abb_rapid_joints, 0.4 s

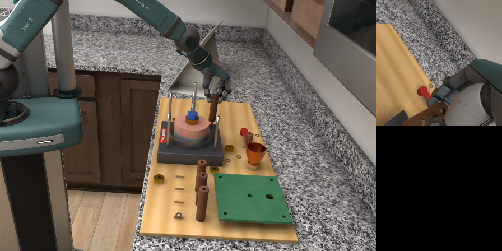R joints -89 30 96 16 -1, 52 628 1076, 1 2 -100, 0 100 2, 13, tips 17 31 124, 24 58 125, 6 61 125. Torso joints 700. Base. Camera 1015 178 1556, -82 31 -49, 31 95 8
MoveAbsJ [-89.3,29.9,96.0,16.1,-0.6], vmax, fine, tool0;
g_MoveTo 13.4;
Set_thumb [17.2,30.9,124.1];
Set_index [24.1,58.1,125.1];
Set_middle [6.1,60.6,125.3];
Set_torso [699.9];
Set_base [0.0,0.0,0.0];

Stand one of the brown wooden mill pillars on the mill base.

MoveAbsJ [-89.3,31.6,96.9,13.4,-0.7], vmax, fine, tool0;
g_MoveTo 0.5;
Set_thumb [16.0,49.8,118.0];
Set_index [22.3,50.1,122.3];
Set_middle [5.3,50.5,121.1];
